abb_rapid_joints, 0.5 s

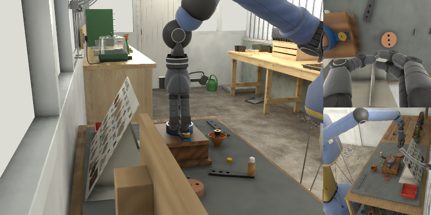R joints 119 2 -124 76 -66 36 89, 868 91 182, -1 0 -100, 27 96 -1, 0, tips 0 -14 159, 15 10 161, -15 5 158. Torso joints 593. Base. Camera 1203 888 487, -33 -91 -27, -94 34 -1
MoveAbsJ [118.7,1.8,-123.6,75.8,-65.7,35.9,88.7], vmax, fine, tool0;
g_MoveTo 0.0;
Set_thumb [0.0,-14.2,158.5];
Set_index [15.2,10.3,160.7];
Set_middle [-15.2,5.4,158.4];
Set_torso [592.7];
Set_base [0.0,0.0,0.0];

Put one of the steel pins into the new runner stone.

MoveAbsJ [112.1,-4.4,-126.3,69.5,-60.9,33.2,83.0], vmax, fine, tool0;
Set_thumb [0.0,-10.7,156.8];
Set_index [15.2,5.3,158.7];
Set_middle [-15.2,5.3,158.4];
Set_base [0.1,0.1,0.0];
